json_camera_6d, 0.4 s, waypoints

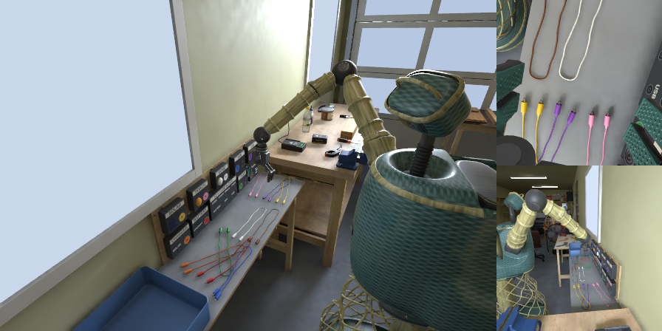R 58 67 1434, -5 94 33, -88 -20 44, 112. Base. Camera 942, -2 -88 -48
{"arm": {"position": [0.058, 0.067, 1.434], "rotation": [-0.482, 0.265, -0.835, -0.875, -0.196, 0.442], "gripper": 0.112}, "base": [0.000, 0.000, 0.000]}

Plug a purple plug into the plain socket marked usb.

{"arm": {"position": [0.113, 0.029, 1.559], "rotation": [-0.589, 0.354, -0.726, -0.808, -0.260, 0.529], "gripper": 0.112}, "base": [0.000, 0.000, 0.000]}
